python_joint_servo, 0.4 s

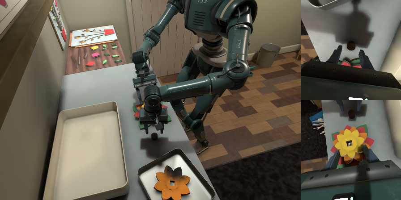R joints 50 -9 -57 65 -128 70 -26, 481 194 78, 8 56 -82, 99 -15 -1, 70. L joints 64 48 -72 70 -104 83 85, 533 359 52, -1 -2 -100, 90 -43 0, 53. Torso joints 421. Base. Camera 737 822 702, -28 -68 -68, -90 43 -5
right.servo_j([0.871, -0.160, -0.988, 1.131, -2.236, 1.218, -0.461])
right.gripper.move(0.070)
left.servo_j([1.113, 0.843, -1.254, 1.228, -1.819, 1.443, 1.482])
left.gripper.move(0.053)
torso.move(0.421)
base.move(0.000, 0.000, 0.000)

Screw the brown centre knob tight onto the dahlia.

right.servo_j([0.860, -0.162, -0.996, 1.111, -2.238, 1.196, -0.476])
right.gripper.move(0.068)
